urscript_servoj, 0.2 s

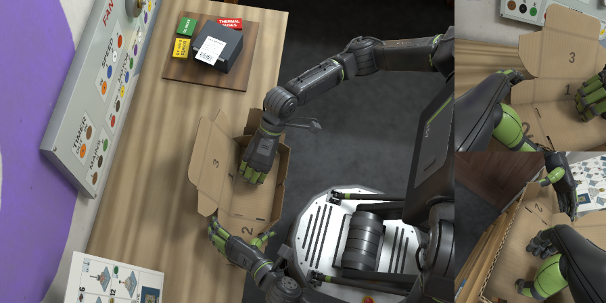R joints 41 19 -57 94 61 -67 -38, 425 34 818, 11 1 -99, 0 100 1, 49, tips 15 15 124, 21 78 125, 4 79 126, -12 80 122, -27 82 109. L joints -13 22 8 110 69 -49 11, 421 199 834, 17 -79 -60, -99 -14 -9, 96, tips 15 31 110, 22 -124 112, 4 -125 112, -13 -122 112, -29 -118 92. Torso joints 433. Base. Camera 378 484 1973, 12 -38 -92, -95 -31 1
servoj([0.7083, 0.3290, -0.9924, 1.6469, 1.0585, -1.1757, -0.6551]) # right
rq_move(125) # right
set_thumb([0.015, 0.015, 0.124]) # right
set_index([0.021, 0.078, 0.125]) # right
set_middle([0.004, 0.079, 0.126]) # right
set_ring([-0.012, 0.080, 0.122]) # right
set_little([-0.027, 0.082, 0.109]) # right
servoj([-0.2247, 0.3907, 0.1375, 1.9245, 1.2047, -0.8484, 0.1905]) # left
rq_move(0) # left
set_thumb([0.015, 0.031, 0.110]) # left
set_index([0.022, -0.124, 0.112]) # left
set_middle([0.004, -0.125, 0.112]) # left
set_ring([-0.013, -0.122, 0.112]) # left
set_little([-0.029, -0.118, 0.092]) # left
set_torso([0.433])
set_base([0.000, 0.000, 0.0000])

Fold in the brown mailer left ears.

servoj([0.6941, 0.3252, -1.0056, 1.6205, 1.0453, -1.1609, -0.6695]) # right
rq_move(111) # right
set_thumb([0.016, 0.016, 0.125]) # right
set_index([0.022, 0.090, 0.125]) # right
servoj([-0.2675, 0.3882, 0.1570, 1.9587, 1.2075, -0.8338, 0.1852]) # left
set_thumb([0.015, 0.028, 0.113]) # left
set_index([0.020, -0.119, 0.115]) # left
set_middle([0.004, -0.123, 0.113]) # left
set_ring([-0.013, -0.120, 0.113]) # left
set_little([-0.028, -0.117, 0.093]) # left
set_base([0.000, 0.000, 0.0002])
